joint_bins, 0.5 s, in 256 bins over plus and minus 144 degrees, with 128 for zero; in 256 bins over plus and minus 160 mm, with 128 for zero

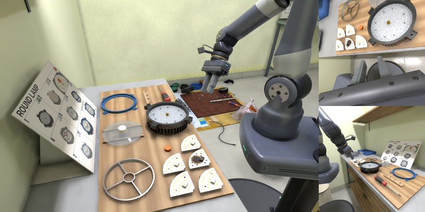R joints 44 10 121 40 66 82, 321 -66 158, 30 53 -79, 57 -76 -30, 30. Torso joints 501. Camera 384 695 545, 15 -84 -52, -99 -16 -2

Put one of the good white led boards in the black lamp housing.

93 123 133 119 112 154 69 128
